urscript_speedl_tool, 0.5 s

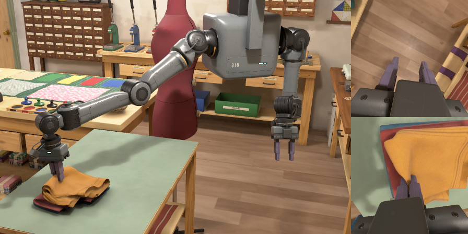R -417 720 1314, 11 99 -3, 96 -11 -25, 7. L 437 707 1463, 1 94 -34, -100 0 -2, 44. Base. Camera 795, 0 35 94, 100 -1 0

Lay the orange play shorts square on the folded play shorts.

speedl(in_tool([0.004, -0.020, 0.018, 0.11, -0.01, 0.07]), a=5) # right
rq_move(255) # right
speedl(in_tool([0.000, -0.001, 0.000, 0.00, 0.00, 0.00]), a=5) # left
rq_move(135) # left
set_base([0.000, 0.000, 0.000])
